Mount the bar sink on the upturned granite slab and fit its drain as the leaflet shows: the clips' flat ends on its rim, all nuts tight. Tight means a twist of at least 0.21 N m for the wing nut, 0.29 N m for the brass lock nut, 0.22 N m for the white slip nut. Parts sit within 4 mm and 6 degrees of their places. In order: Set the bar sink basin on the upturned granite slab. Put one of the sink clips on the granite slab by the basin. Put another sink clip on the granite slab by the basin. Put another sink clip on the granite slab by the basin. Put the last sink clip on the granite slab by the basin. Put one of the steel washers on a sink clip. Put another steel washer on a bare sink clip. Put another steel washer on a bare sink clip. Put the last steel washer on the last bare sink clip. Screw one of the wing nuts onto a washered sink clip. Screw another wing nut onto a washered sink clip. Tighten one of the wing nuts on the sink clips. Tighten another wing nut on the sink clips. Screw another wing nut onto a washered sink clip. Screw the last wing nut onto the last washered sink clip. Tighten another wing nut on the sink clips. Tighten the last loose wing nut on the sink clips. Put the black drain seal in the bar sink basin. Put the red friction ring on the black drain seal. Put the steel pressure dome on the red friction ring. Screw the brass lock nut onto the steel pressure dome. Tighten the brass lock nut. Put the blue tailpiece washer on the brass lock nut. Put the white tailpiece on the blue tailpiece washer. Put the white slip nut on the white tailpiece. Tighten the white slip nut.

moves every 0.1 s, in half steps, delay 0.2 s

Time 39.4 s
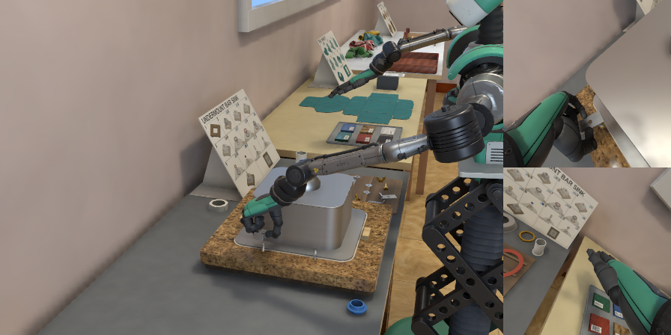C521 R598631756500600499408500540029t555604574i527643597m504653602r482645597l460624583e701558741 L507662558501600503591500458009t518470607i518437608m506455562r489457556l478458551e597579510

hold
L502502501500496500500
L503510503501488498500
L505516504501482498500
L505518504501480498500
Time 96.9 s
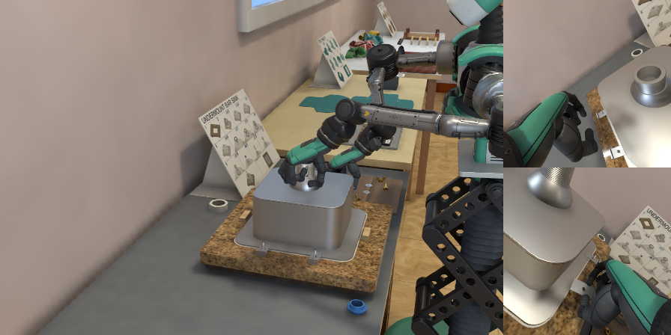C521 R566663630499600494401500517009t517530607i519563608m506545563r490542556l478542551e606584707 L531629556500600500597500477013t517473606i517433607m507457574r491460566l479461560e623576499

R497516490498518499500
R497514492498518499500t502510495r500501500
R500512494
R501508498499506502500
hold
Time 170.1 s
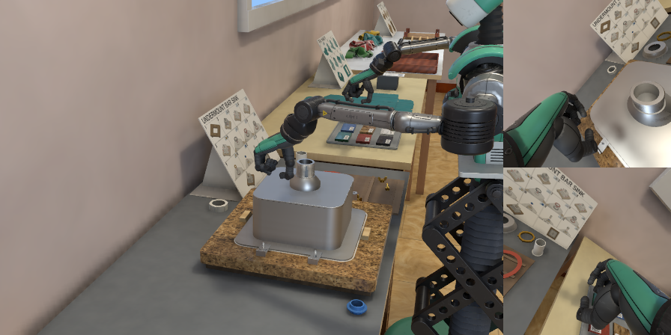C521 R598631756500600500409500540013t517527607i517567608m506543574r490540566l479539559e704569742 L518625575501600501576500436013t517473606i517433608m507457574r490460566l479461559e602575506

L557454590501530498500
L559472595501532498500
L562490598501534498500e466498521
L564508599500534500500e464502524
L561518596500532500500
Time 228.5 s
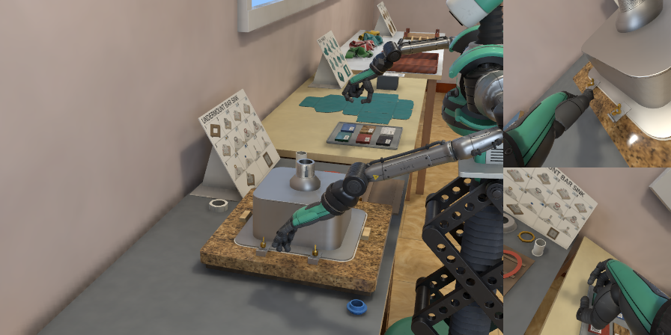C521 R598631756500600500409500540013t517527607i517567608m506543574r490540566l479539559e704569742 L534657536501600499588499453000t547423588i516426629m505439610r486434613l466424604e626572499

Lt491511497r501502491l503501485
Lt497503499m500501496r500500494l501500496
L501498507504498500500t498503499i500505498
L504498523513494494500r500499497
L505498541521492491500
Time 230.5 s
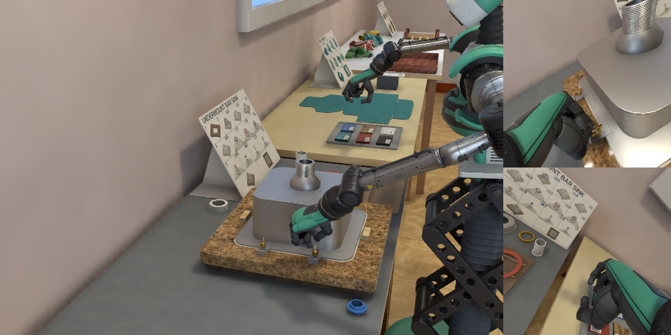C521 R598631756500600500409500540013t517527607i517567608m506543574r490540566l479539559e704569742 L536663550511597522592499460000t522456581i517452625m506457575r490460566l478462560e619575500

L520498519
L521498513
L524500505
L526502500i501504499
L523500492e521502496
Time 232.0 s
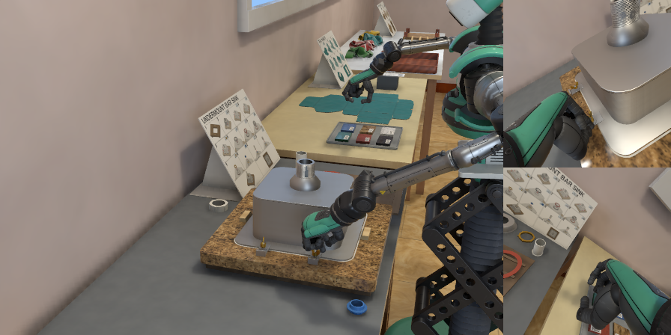C521 R598631756500600500409500540013t517527607i517567608m506543574r490540566l479539559e704569742 L542664547510597522592499460000t521457581i518457623m506457575r490460566l478462560e625574499

L490500494i500499500
L489500496i499498501
L488500497i499497501
L487500499
L489500500i499496501
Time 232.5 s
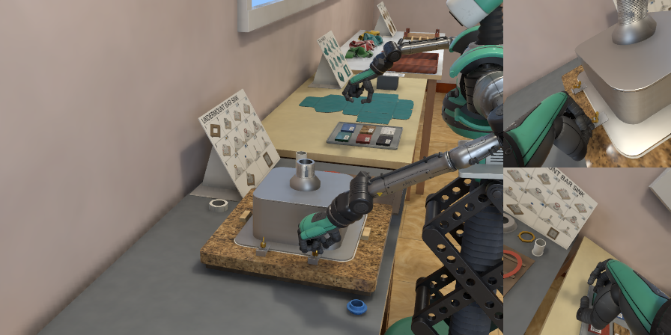C521 R598631756500600500409500540013t517527607i517567608m506543574r490540566l479539559e704569742 L540664546510597522592499460000t521457581i518458622m506457575r490460566l478462560e624574499

L488500504
L487500506i499495502
L487498512i499494502
L489500517
L495500524i498493502
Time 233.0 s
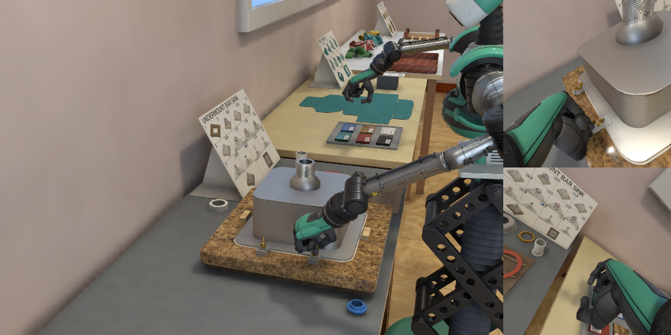C521 R598631756500600500409500540013t517527607i517567608m506543574r490540566l479539559e704569742 L537664546511597522592499460000t521457581i518457623m506457575r490460566l478462560e621575500

L502500527i498493502
L513498527i498492502
L518498525i498492503
L522500520i498491503
L525500519i498490503
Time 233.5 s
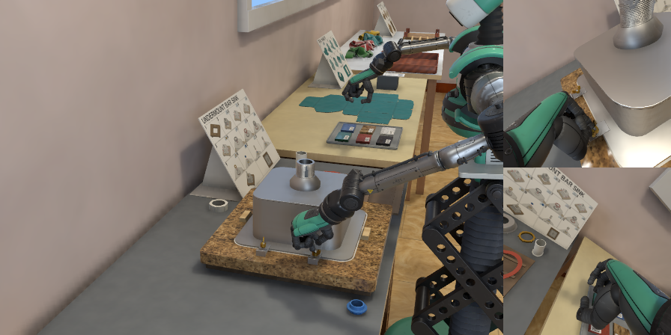C521 R597631755500600500408500540013t517527607i517567608m506543574r490540566l479539559e704569742 L538664550510597522592499460000t521457581i518456623m506457575r490460566l478462560e621575500

L526502515i498490502
L528504511
L522506504
L518506499i499498500
L511506494
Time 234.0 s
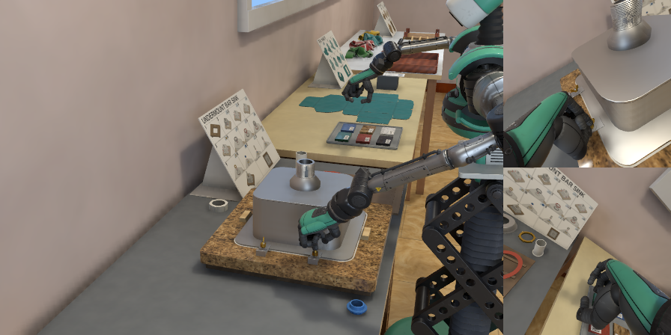C521 R597631755500600500409500540013t517527607i517567608m506543574r490540566l479539559e704569742 L541664550509597522592500461000t522456581i516446626m506457575r490460566l478462560e624573499

L508508490
L504508489i500502499
L501508487i500503499
L500508485i500504499
L499506487i501506498
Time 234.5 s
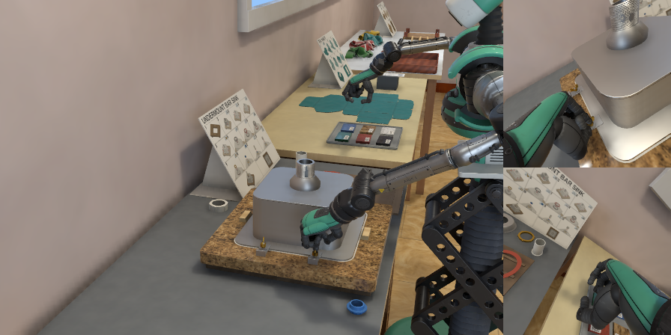C521 R598631756500600500409500540013t517527607i517567608m506543574r490540566l479539559e704569742 L542663549509597523592500460000t522456581i516444627m506457575r490460566l478462560e625574499

L499506487i501507498
L495506485i501507497
L495506485i501508497
L494506483i501508497
L494506483
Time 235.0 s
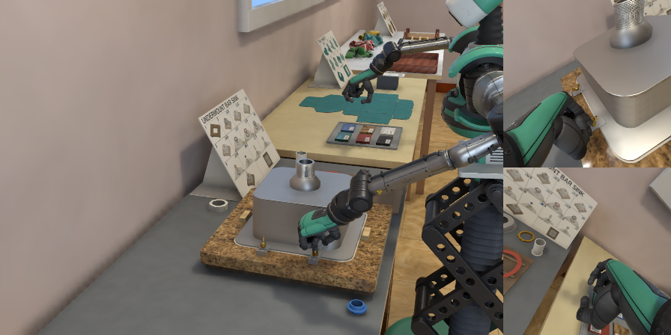C521 R598631756500600500409500540013t517527607i517567608m506543574r490540566l479539559e704569742 L540664548510597523591500460000t522456581i517449625m506457575r490460566l478462560e624574499

L492506482
L490506483
L487504484
L488504487
L486504492
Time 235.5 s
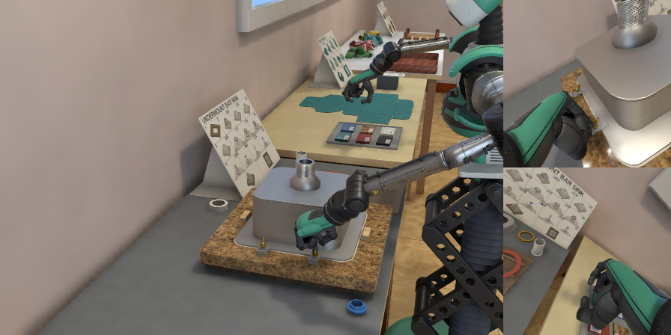C521 R598631756500600500409500540013t517527607i517567608m506543574r490540566l479539559e704569742 L538664549511597523591500459000t521457581i518455623m506457575r490460566l478462560e621575499

L489504500i499499500
L493506506i499496501
L504504517i499496501
L509500521i499495501
L510498517i499497501
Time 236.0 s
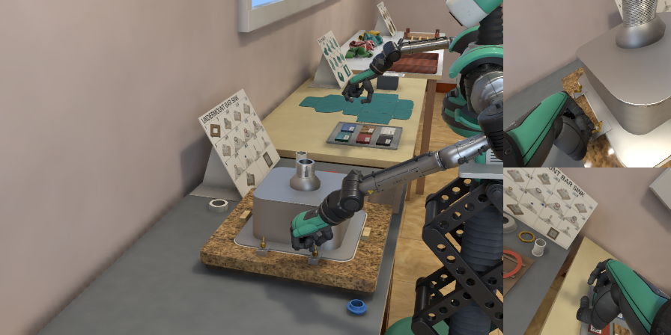C521 R597631755500600500408500540013t517527607i517567608m506543574r490540566l479539559e704569742 L536665549510597522592499460000t521457581i518456623m506457575r490460566l478462560e620575500

L509500510
Li500498501
Li500498501
hold
hold
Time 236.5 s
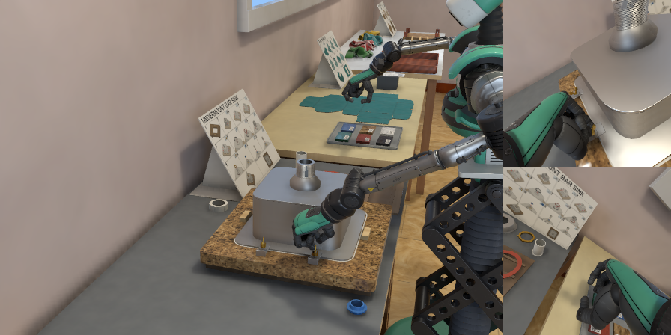C521 R597631756500600500409500540013t517527607i517567608m506543574r490540566l479539559e704569742 L538665552510597522592499460000t522456581i517452625m506457575r490460566l478462560e620575500

hold
L512498503
L523498507
L527500502i500501499
L525502497i500503499
L519502486
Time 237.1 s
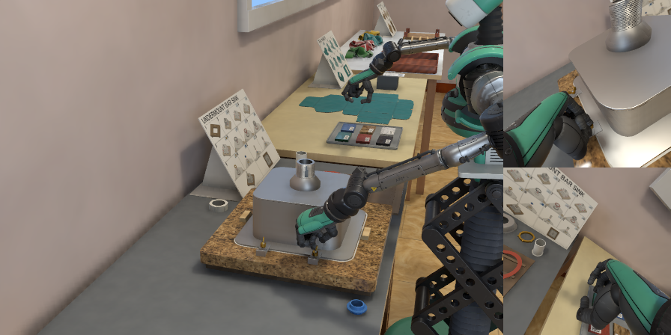C521 R597631756500600500409500540013t517527607i517567608m506543574r490540566l479539559e704569742 L541664553510597522592500460000t522456581i517449626m506457575r490460566l478462560e622574499

L512500481
L504500480i500502499
L499500480i500503499
L496500483
L493500484
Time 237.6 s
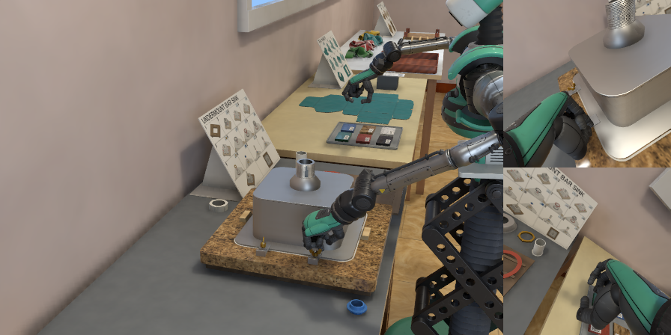C521 R598631756500600500409500540013t517527607i517567608m506543574r490540566l479539559e704569742 L543665550510597522592499460000t522456581i517453624m506457575r490460566l478462560e625573499

L492500488
L489500489i499499500
L489500489i499498500
L489498489i499498500
L489498491
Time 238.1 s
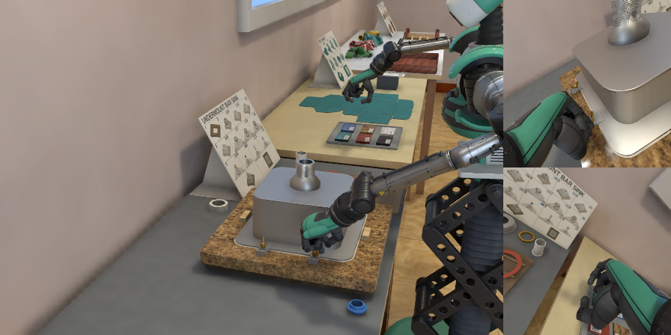C521 R598631756500600500409500540013t517527607i517567608m506543574r490540566l479539559e704569742 L542665547511597522592499460000t521457581i518456623m506457575r490460566l478462560e624574499

L489498496
L488500497
L488500497i499496501
L487500499i499495501
L488500502
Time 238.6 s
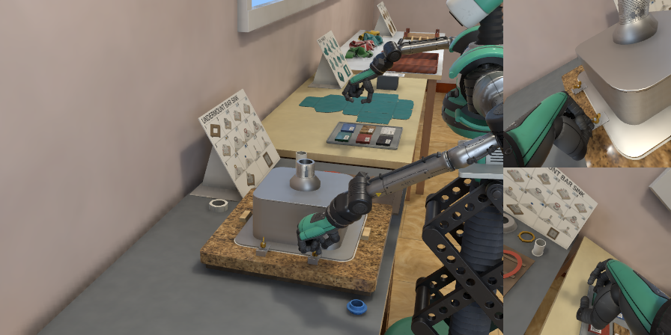C521 R598631756500600500409500540013t517527607i517567608m506543574r490540566l479539559e704569742 L539665546510597522592499460000t521457581i518457623m506457575r490460566l478462560e623574499

L487500506i498494502
L485500509i498493502
L489500517
L493500523i498492502
L502500527i498492502
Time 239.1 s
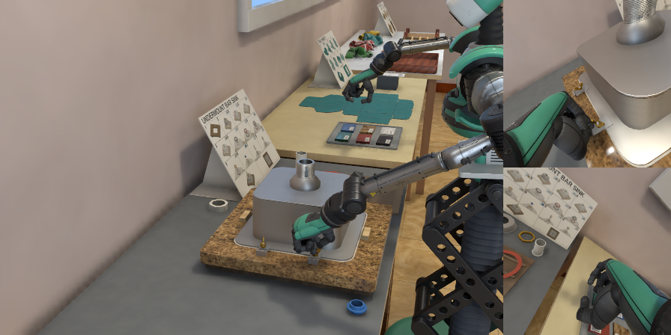C521 R598631756500600500409500540013t517527607i517567608m506543574r490540566l479539559e704569742 L537665547510597522592499460000t521457581i518455623m506457575r490460566l478462560e620575500

L509500525i498492502
L518500525i498491502
L521500522i498491502
L526502517i498491502
L529502509
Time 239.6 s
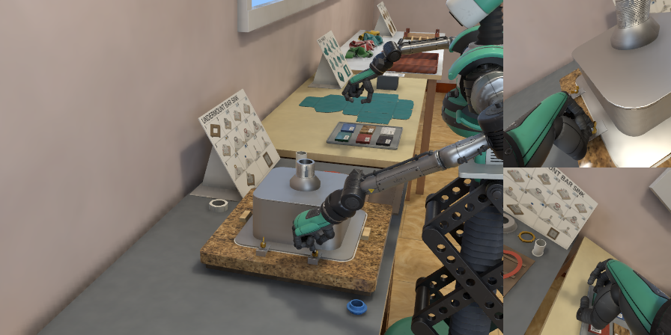C521 R597631755500600500409500540013t517527607i517567608m506543574r490540566l479539559e704569742 L538664551510597522592500460000t522456581i517450625m506457575r490460566l478462560e620574500

L525502497i499497500e522500494
L520500487
L512500481
L506502479i499500499
L499502480
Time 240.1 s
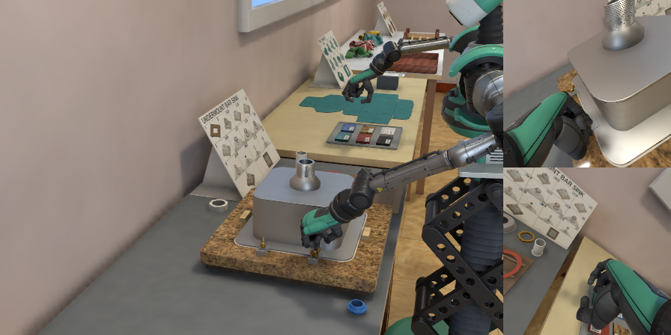C521 R598631756500600500409500540013t517527607i517567608m506543574r490540566l479539559e704569742 L543665551510597522592500460000t522456581i516445626m506457575r490460566l478462560e624574499

L495502481i500501499
L493500480i500500499
L491500484
L491500485
L490500487
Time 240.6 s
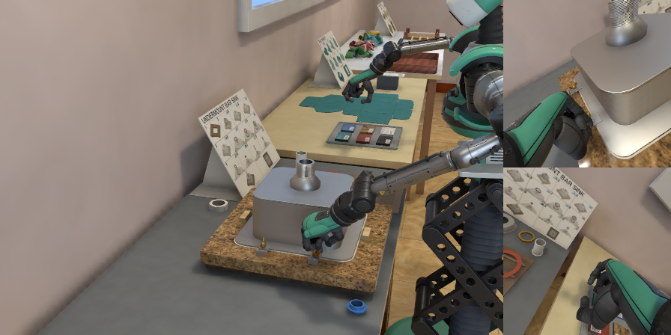C521 R598631756500600500409500540013t517527607i517567608m506543574r490540566l479539559e704569742 L542665548511597522591499460000t522456581i517450625m506457575r490460566l478462560e625574499

L491500485i499497500
L489500485i499496500
L486500486i498495501
L487500495i498493502
L488500497i498492502
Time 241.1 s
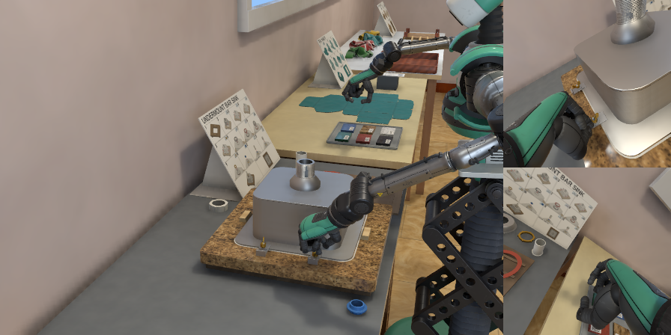C521 R598631756500600500408500540013t517527607i517567608m506543574r490540566l479539559e704569742 L540665546511597522592499460000t522456581i517454624m506457575r490460566l478462560e624575499

L488500502
L488498504i498492502
L485498505i498491502
L487500512i498490502
L488500519
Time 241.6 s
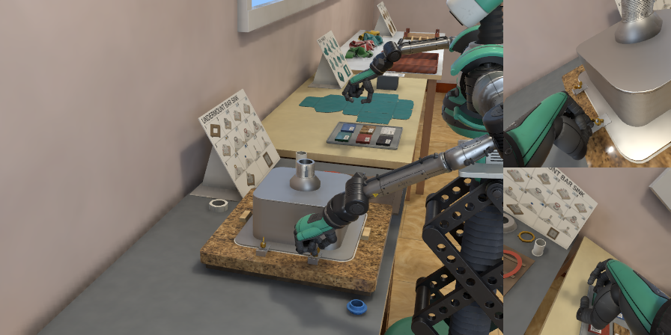C521 R598631756500600500409500540013t517527607i517567608m506543574r490540566l479539559e704569742 L538665546511597522592499460000t522456581i517452624m506457575r490460566l478462560e622575499

L497502525
L501502524i498491502
L507502520
L507502516i498493501
L506502511
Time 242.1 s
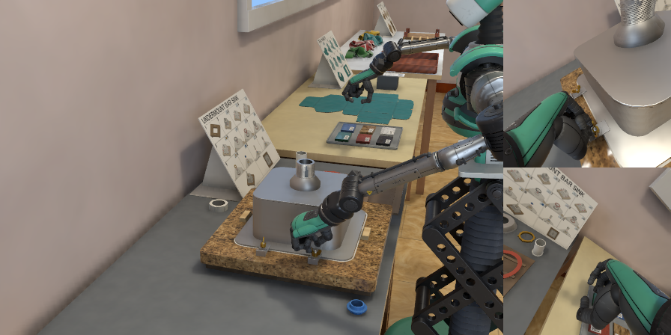C521 R598631756500600500409500540013t517527607i517567608m506543574r490540566l479539559e704569742 L537665550510597522592499460000t522456581i516447626m506457575r490460566l478462560e619575500

L508502507
hold
L504500501i499497500
Li499498500
Li499499499
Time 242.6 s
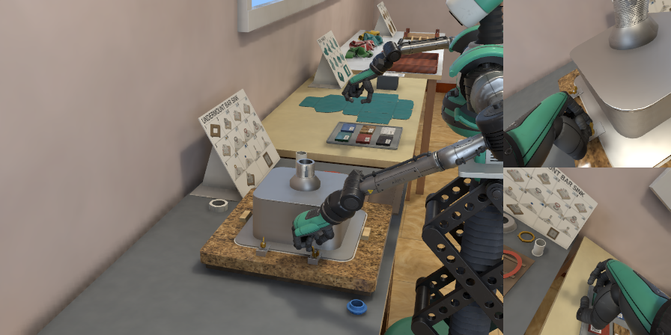C521 R598631756500600500409500540013t517527607i517567608m506543574r490540566l479539559e704569742 L538665552510597522592499460000t522456581i516445626m506457575r490460566l478462560e619575500

Li499500499
Li500501499
Li500501499
Li500502499
hold
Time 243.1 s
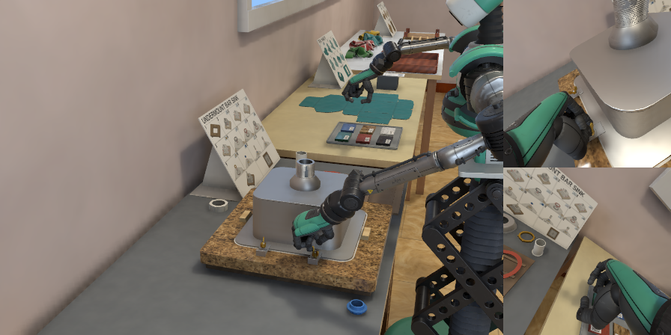C521 R597631756500600500409500540013t517527607i517567608m506543574r490540566l479539559e704569742 L538666552510597522592499460000t522456581i516448626m506457575r490460566l478462560e619575500

Li500501499
hold
hold
hold
L509498499
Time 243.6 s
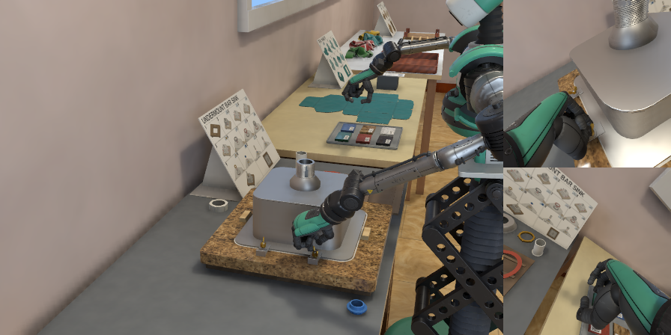C521 R597631756500600500409500540013t517527607i517567608m506543574r490540566l479539559e704569742 L538666552510597522592499460000t522456581i517449625m506457575r490460566l478462560e619575500

L516498498
Li500501499
hold
hold
hold
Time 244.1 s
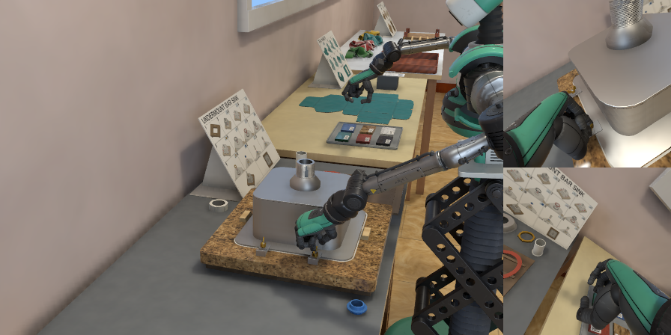C521 R598631756500600500409500540013t517527607i517567608m506543574r490540566l479539559e704569742 L539665552510597522592499460000t522456581i517449625m506457575r490460566l478462560e621575500

hold
L507500499
L512500498
L512498498
hold
hold
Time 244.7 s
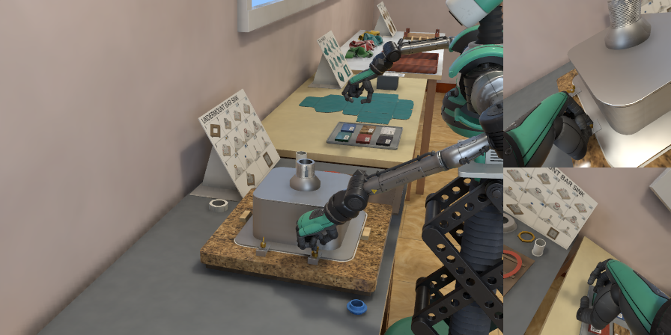C521 R597631756500600500409500540013t517527607i517567608m506543574r490540566l479539559e704569742 L541666552510597522592499460000t522456581i517449625m506457575r490460566l478462560e622574499

hold
hold
L509500495
L514500493
hold
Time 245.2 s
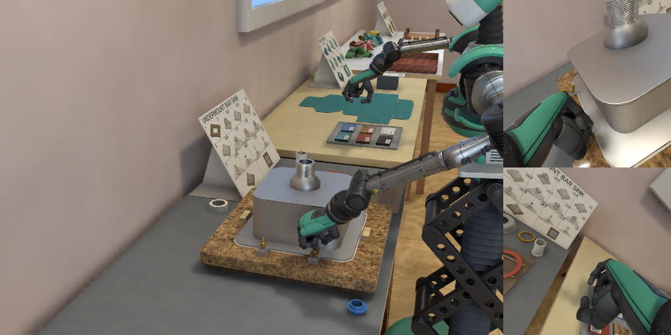C521 R597631756500600500409500540013t517527607i517567608m506543574r490540566l479539559e704569742 L541665552510597522592499460000t522456581i517450625m506457575r490460566l478462560e622574499

L506498496i500500499
Li499499500
Li499498500
hold
L502500494
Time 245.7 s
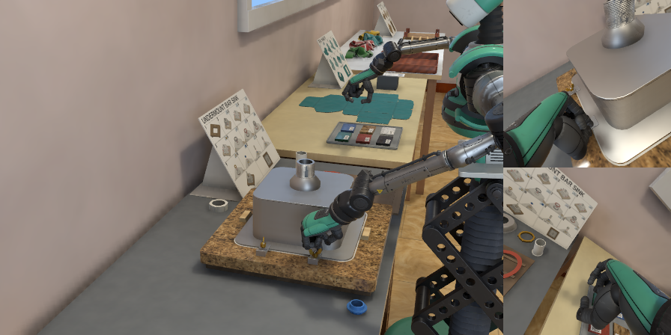C521 R597631756500600500409500540013t517527607i517567608m506543574r490540566l479539559e704569742 L543666552510597522592499460000t522456581i517451625m506457575r490460566l478462560e623574499

L504500489i499497500
L506500485
Li499497500
L502498494
Li499497500
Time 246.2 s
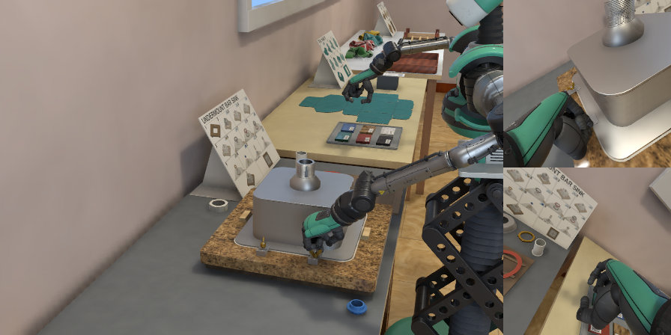C521 R598631756500600500409500540013t517527607i517567608m506543574r490540566l479539559e704569742 L544666550510597522592499460000t522456581i517451625m506457575r490460566l478462560e624574499

Li499497500
Li499496500
L497500503
L495498507
L497488507
L499476504i500499500
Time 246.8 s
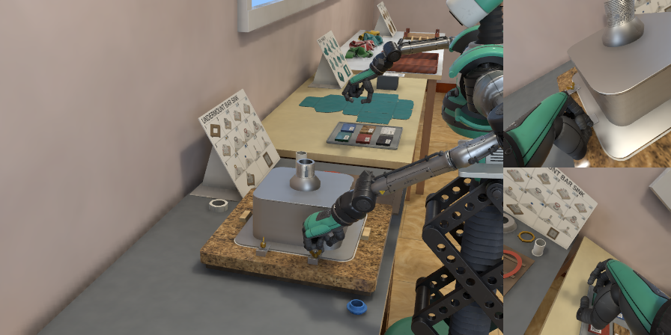C521 R598631756500600500409500540013t517527607i517567608m506543574r490540566l479539559e704569742 L543665551510597522592499460000t522456581i517451625m506457575r490460566l478462560e624574499

L500470500i500501500
L497468497i500499500
L476472484i500499500
L456474469
L463484474i500502500
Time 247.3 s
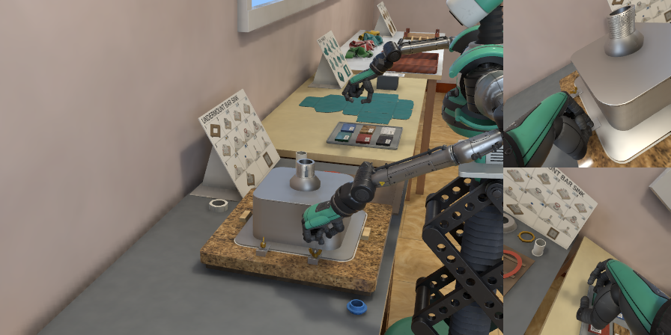C521 R598631756500600500409500540013t517527607i517567608m506543574r490540566l479539559e704569742 L542659550510597522592499460000t522456581i517452624m506457575r490460566l478462560e626573499

L483494489i500502499
Li500501500
hold
Li500499501
L504504495
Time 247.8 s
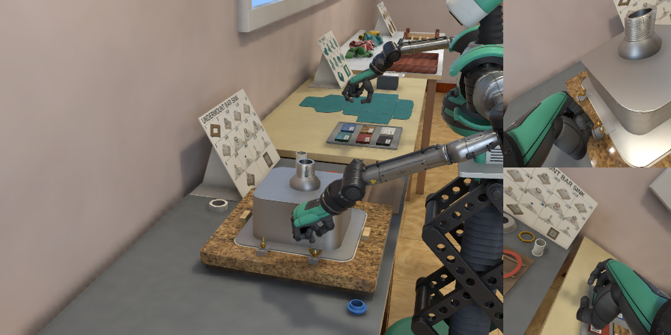C521 R598631756500600500409500540013t517527607i517567608m506543574r490540566l479539559e704569742 L537657547510597522592499460000t522456581i517453624m506457575r490460566l478462560e624574499

L511510489
L513522488
L509530495
L504534500
L500530500
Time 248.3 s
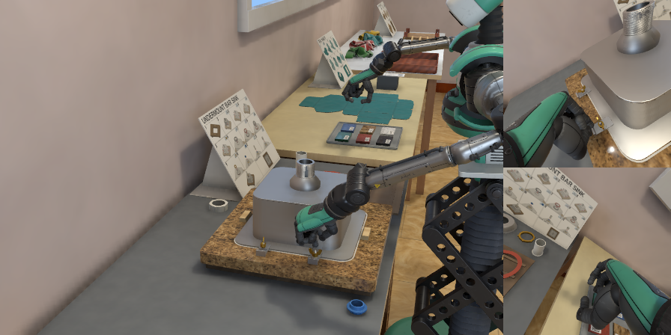C521 R598631756500600500409500540013t517527607i517567608m506543574r490540566l479539559e704569742 L539661545510597522592499460000t522456581i518454624m506457575r490460566l478462560e624574499

L497522503
L488506508
L487498512
L489498517
L493500517
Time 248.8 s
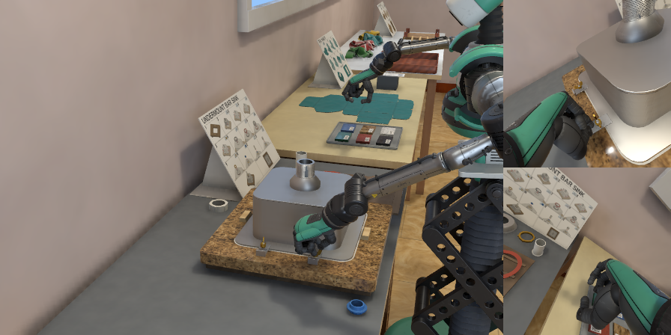C521 R598631756500600500409500540013t517527607i517567608m506543574r490540566l479539559e704569742 L537665547510597522592499460000t522456581i518454624m506457575r490460566l478462560e621575500

L497500512
L500500506
hold
hold
Li499497501
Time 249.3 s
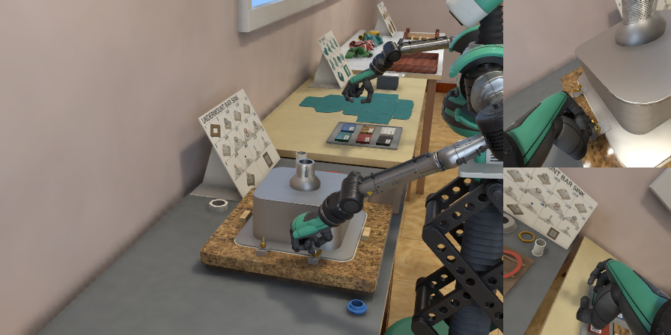C521 R598631755500600500409500540013t517527607i517567608m506543574r490540566l479539559e704569742 L536665549510597522592499460000t522456581i518454624m506457575r490460566l478462560e619575500

hold
L502500505i499496501
L504500510i499496501
L508502518i499496501
L508502518
L509502515i499495502
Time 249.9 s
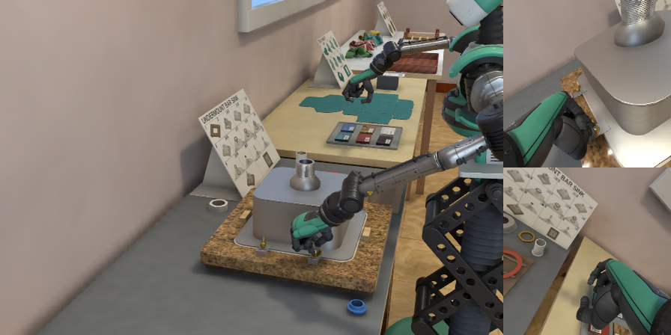C521 R598631755500600500409500540013t517527607i517567608m506543574r490540566l479539559e704569742 L537665550510597522592499460000t522456581i517454624m506457575r490460566l478462560e619575500

hold
hold
Li500499500
Li500502499
hold
L506500502
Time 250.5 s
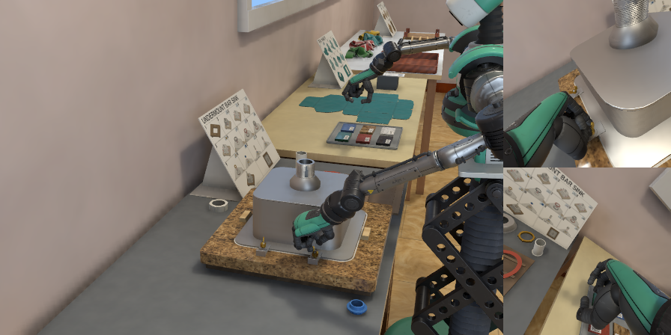C521 R598631756500600500409500540013t517527607i517567608m506543574r490540566l479539559e704569742 L538666552510597522592499460000t522456581i516448626m506457575r490460566l478462560e619575500

L511500504i500503499
L513498505i500504499
L509498504i501505499
hold
Li501507498
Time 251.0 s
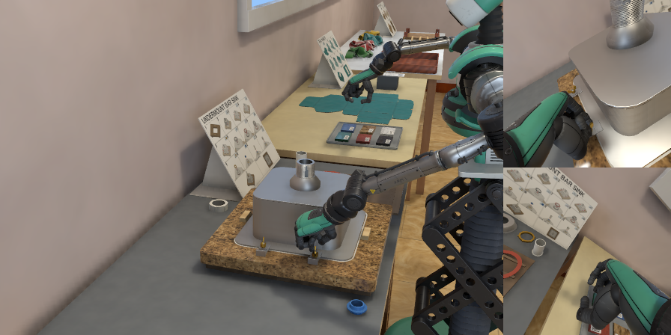C521 R597631756500600500409500540013t517527607i517567608m506543574r490540566l479539559e704569742 L539666552510597522592499460000t522456581i516447626m506457575r490460566l478462560e620574500

L502500501i501506498
Li501506498
Li501506498
hold
hold
